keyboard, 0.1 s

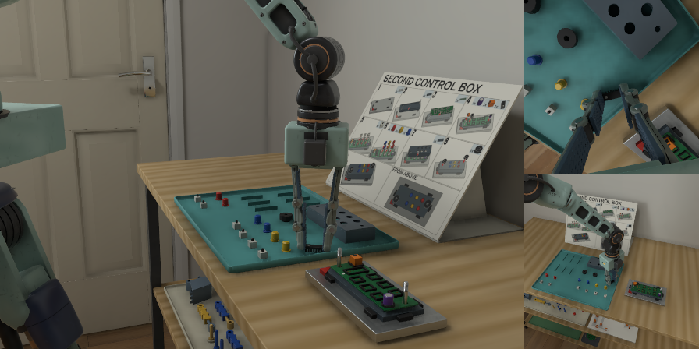R 86 307 831, 0 100 0, 98 0 -18, 27. Base. Camera 338, 0 24 97, 100 0 0

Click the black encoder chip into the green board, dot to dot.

> r6 s2 q1 x27
